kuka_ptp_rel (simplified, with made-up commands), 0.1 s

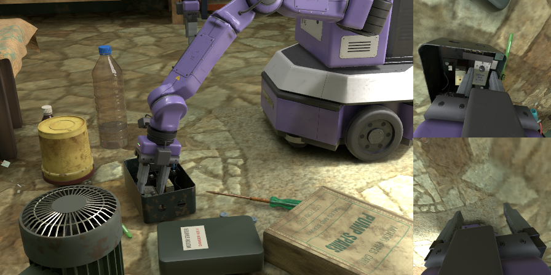R joints 127 44 58 108 85 93 -154, 477 -178 283, 0 0 -100, 0 -100 0, 94. L joints 106 4 -21 64 43 -37 80, 635 410 64, 24 7 -97, 94 25 25, 38. Torso joints 11. Camera 620 1443 661, -11 -90 -42, -99 12 -1

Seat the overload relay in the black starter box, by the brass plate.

L: PTP_REL {A1 -0.54, A2 0.12, A3 -0.21, A4 -1.32, A5 -0.04, A6 -1.91, A7 1.27}
